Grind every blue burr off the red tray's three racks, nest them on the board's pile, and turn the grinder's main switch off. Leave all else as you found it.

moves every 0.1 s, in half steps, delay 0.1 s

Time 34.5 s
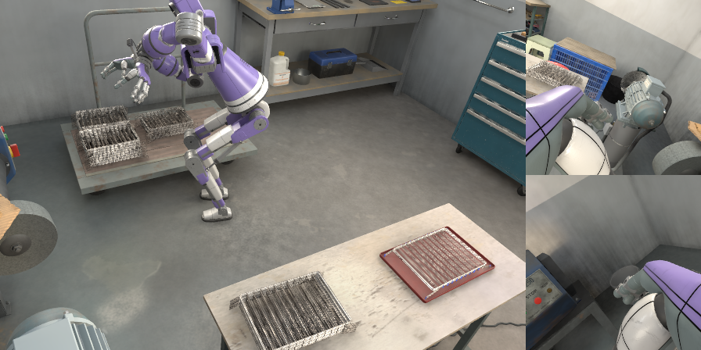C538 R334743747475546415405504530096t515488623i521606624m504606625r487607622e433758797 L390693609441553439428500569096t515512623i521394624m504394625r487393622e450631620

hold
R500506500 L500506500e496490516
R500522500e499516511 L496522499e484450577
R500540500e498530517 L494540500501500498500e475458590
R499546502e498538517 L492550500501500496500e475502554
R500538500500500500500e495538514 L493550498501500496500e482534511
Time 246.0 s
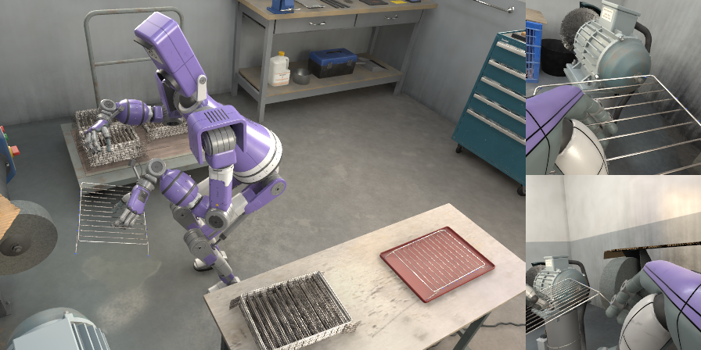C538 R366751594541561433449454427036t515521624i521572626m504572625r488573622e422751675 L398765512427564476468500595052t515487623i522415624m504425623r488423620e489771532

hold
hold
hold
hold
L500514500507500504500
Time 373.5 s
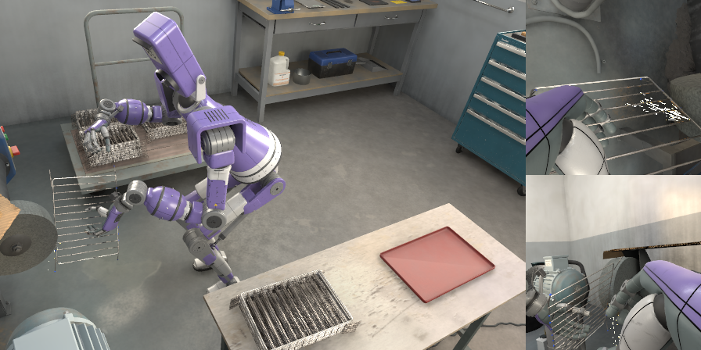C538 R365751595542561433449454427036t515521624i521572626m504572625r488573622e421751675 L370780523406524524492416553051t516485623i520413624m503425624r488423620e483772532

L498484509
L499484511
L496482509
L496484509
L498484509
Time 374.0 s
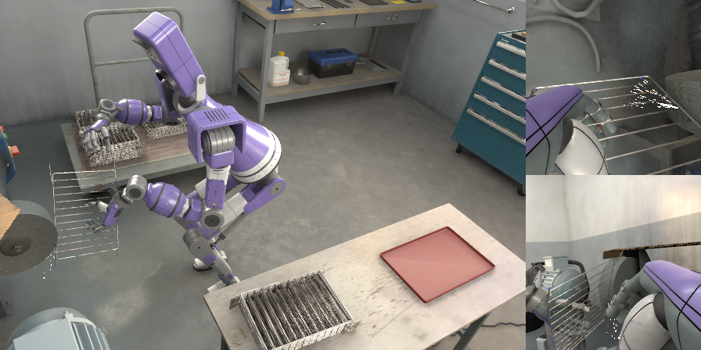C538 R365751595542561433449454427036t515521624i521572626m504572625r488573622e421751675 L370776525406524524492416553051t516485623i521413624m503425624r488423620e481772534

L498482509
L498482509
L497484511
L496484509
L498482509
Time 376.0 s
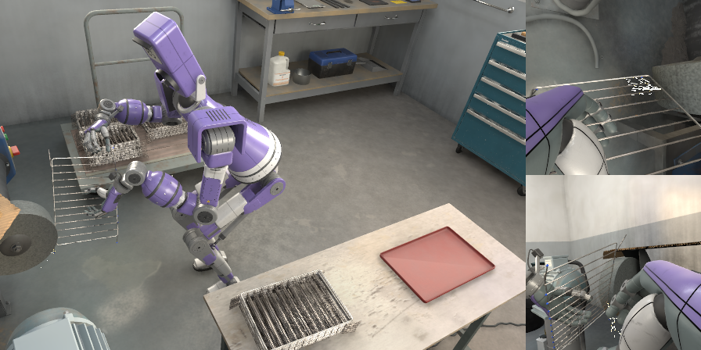C538 R365751595542561433449454427036t515521624i521572626m504572625r488573622e421751675 L369765531406524524492416553051t515485623i521413624m504424624r488423620e475772538

Li499530496
hold
L505500505497502503500t501466492i500528497
L514500513493506506500
L524498520489508511500
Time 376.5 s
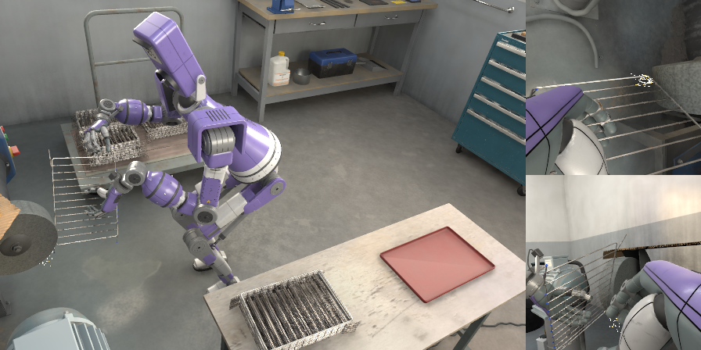C538 R365751595542561433449454427036t515521624i521572626m504572625r488573622e421751675 L369765531406524524492416554051t515485623i521413624m504424624r488423620e476772539

L535494523484512517500i499529497r500504500
L544492523481514520500e580498482
L547492520479516522500e588492472
L542494511481516522500
L531500500483516521500
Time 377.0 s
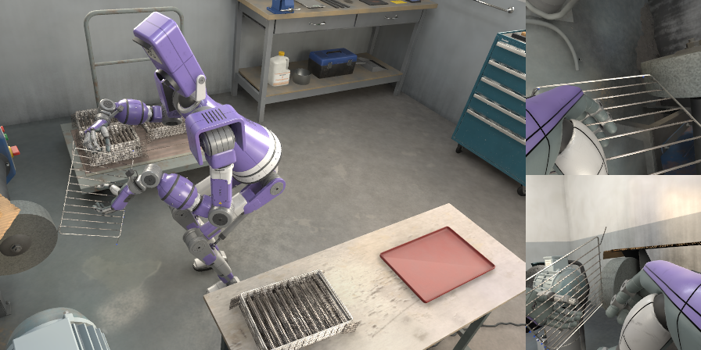C538 R365751595542561433449454427036t515521624i521572626m504572625r488573622e421751675 L378764537406514531510425565051t514485623i521414624m504424624r488423620e492771536

L519508493484514519500
L509516489487510514500
L505518488489506511500t503466492i500527497r500503500
L506518490491506511500t502466492i501527498r500501501
L506516492492506510500
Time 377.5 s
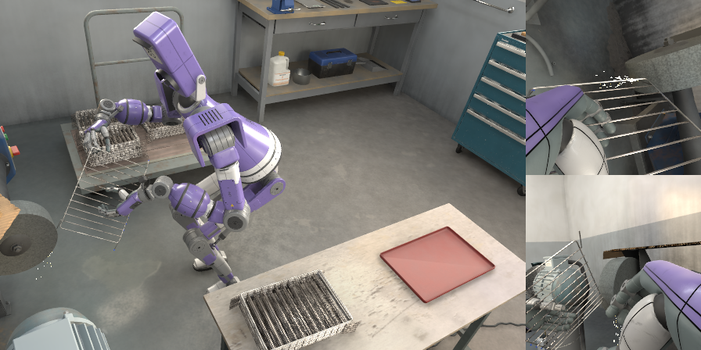C538 R365751595542561433449454427036t515521624i521572626m504572625r488573622e421751675 L383766536408506540527436572051t516485623i519413624m504424624r488424620e505768528

L509516494492506510500
L513520494491506511500t499467493i501529497r500503500
L520526499487506514500
L527534501484508519500t498467492i502530496
L529540500481510522500
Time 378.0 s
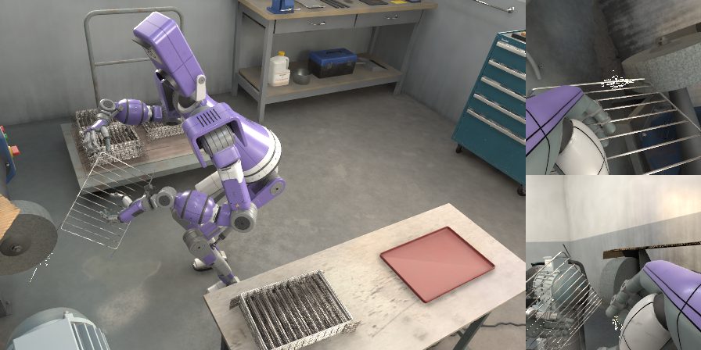C538 R365751595542561433449454427036t515521624i521572626m504572625r488573622e421751675 L386771535410501544536443574052t517485623i519412624m504424624r488423621e512765526

L528544495480510524500
L522546488478512527500i499528497r500506499
L511534489476514527500
L500512494474514528500t504466492
L488484501474512526500
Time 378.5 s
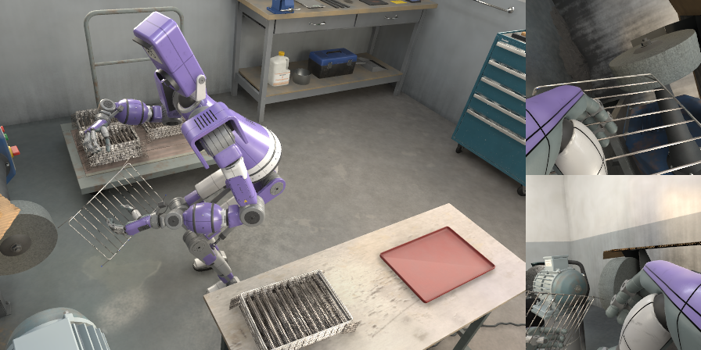C538 R365751595542561433449454427036t515521624i521572626m504572625r488573622e421751675 L392781534415492553552464578051t513485623i522415624m504425624r488423621e518764532

L479462506472512526500
L475452507472514526500r500503500e471512491
L477452508471514524500
L480452512469514525500
L482452517468514525500
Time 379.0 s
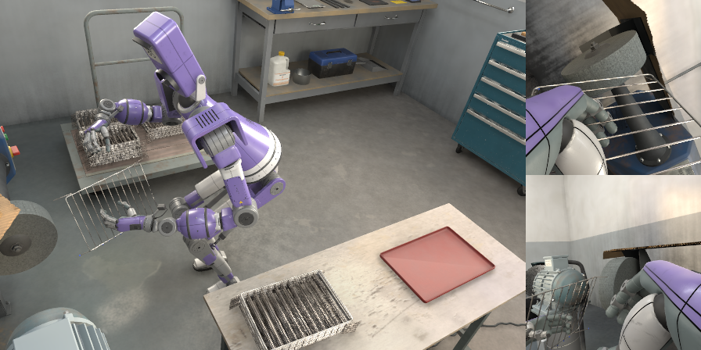C538 R365751595542561433449454427036t515521624i521572626m504572625r488573622e421751675 L388773535426488566567500575051t514485623i521414624m504425624r488423620e511766532

L485454521469514523500
L485452523468514521500t504465492r500504500
L488460518468514521500
L491468513468516521500
L498492501468516519500
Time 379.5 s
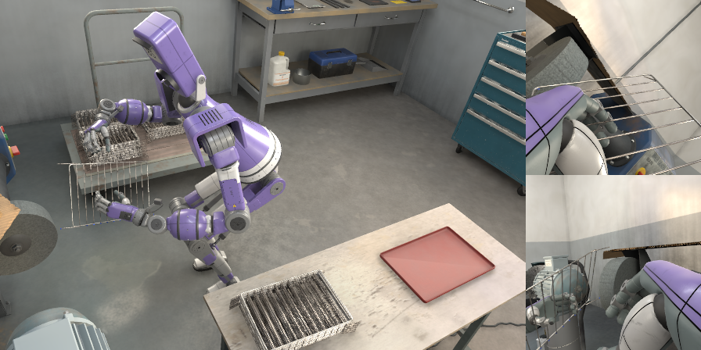C538 R365751595542561433449454427036t515521624i521572626m504572625r488573622e421751675 L385763540436494576572531562051t514486623i521414624m504425624r488423620e504768525

L504516484467516517500
L502534470467514515500t505465492
L499536465471514514500
L494534462474514511500
L492530465480512510500t503465492r499502500e462498475
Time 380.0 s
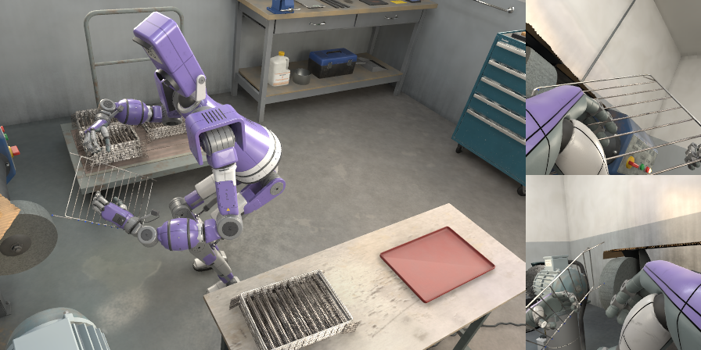C538 R365751595542561433449454427036t515521624i521572626m504572625r488573622e421751675 L385766537448509585571560537051t516486623i521414624m504425624r488424620e497767516

L494524471486510508500
L497518480489506505500
L500514484493506504500
L500514485493506504500r500504500
L500514485493506504500
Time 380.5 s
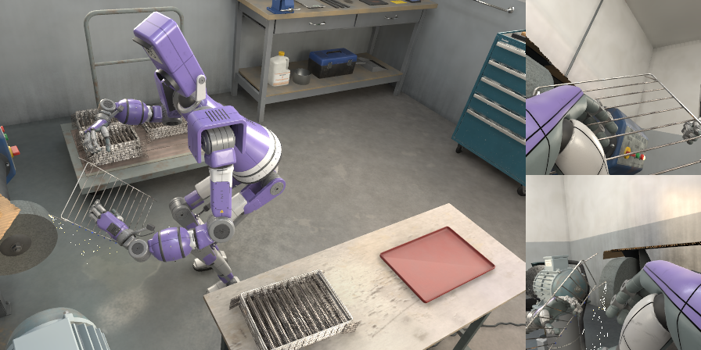C538 R366751595541561433449454427036t515521624i521572626m504572625r488573622e421751675 L385773531454517587569569522051t516486623i522414624m504425624r487423620e490767511

L502516483491508505500
L503512482489510507500
L502508485486512508500
L490502486480514512500r500502500
L473496485477518515500
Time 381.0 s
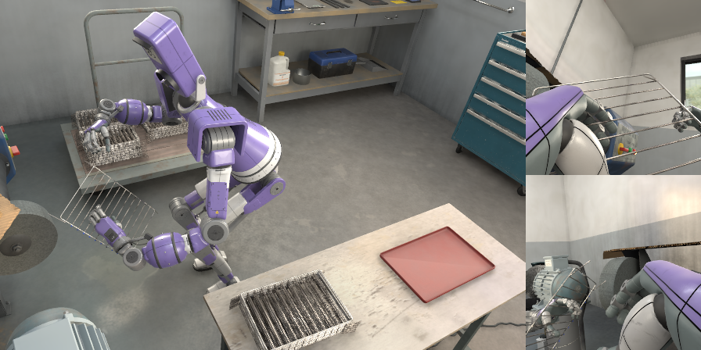C538 R365751595542561433449454427036t515521624i521572626m504572625r488573622e421751675 L386776527459522589565575512051t516486623i522414624m504425624r487424620e485765507

L457494481477520515500
L448494475479518514500
L446492475480514512500
L449486479486510508500
L463486485491506505500
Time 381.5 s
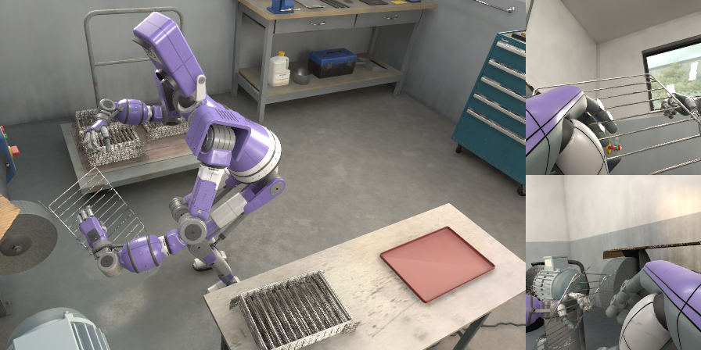C538 R365751595542561433449454427036t515521624i521572626m504572625r488573622e421751675 L376776522470535589554583485051t516486623i521414624m504425624r487423621e465759500

Lr500504500
L497498497
hold
hold
hold
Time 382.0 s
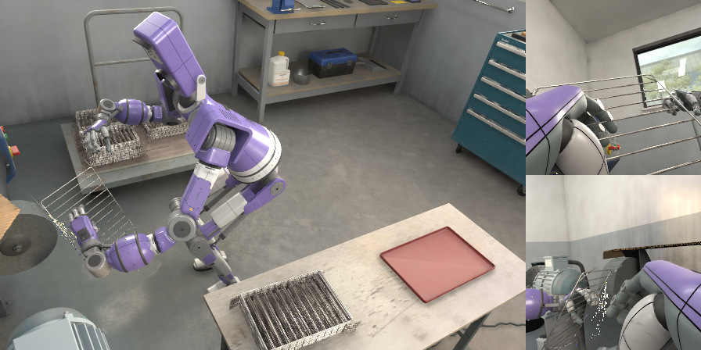C538 R365751595542561433449454427036t515521624i521572626m504572625r488573622e421751675 L371774520471538588552583480051t516486623i522414624m504425624r488423621e458756498

hold
hold
hold
hold
hold
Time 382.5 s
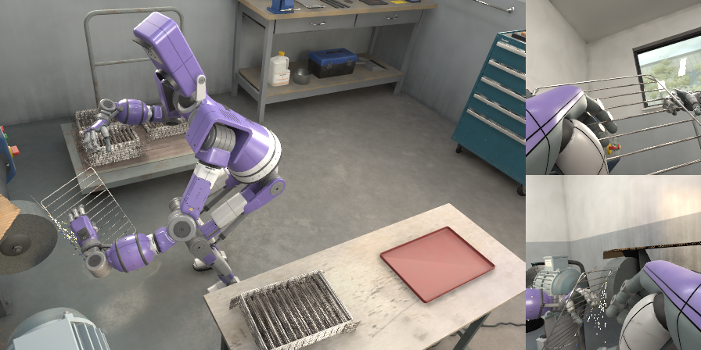C538 R365751595542561433449454427036t515521624i521572626m504572625r488573622e421751675 L371774520471538588552583480051t516486623i522414624m504425624r488423621e458756498

hold
hold
hold
hold
L498498501
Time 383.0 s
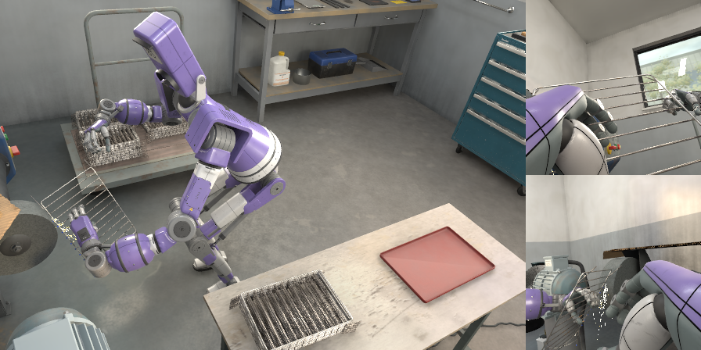C538 R365751595542561433449454427036t515521624i521572626m504572625r488573622e421751675 L371774520471539588552583480051t516486623i522414624m504425624r488423621e458756498

hold
L496494501
L494490500
L490486501
L490486503
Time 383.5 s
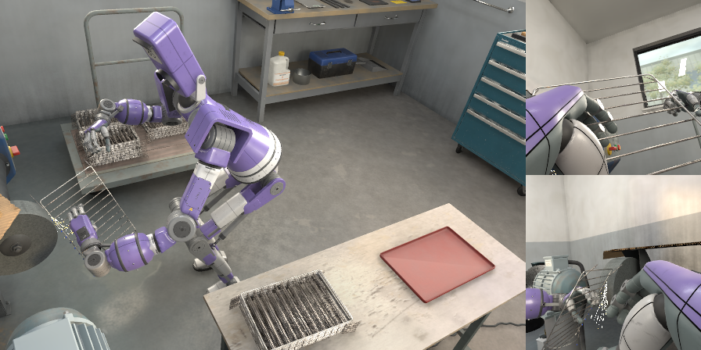C538 R365751595542561433449454427036t515521624i521572626m504572625r488573622e421751675 L371773520471538588552583480051t516486623i522414624m504425624r488423621e458756498

L490486503
L490484503r500502500
L488484503
L488484503
L490484503
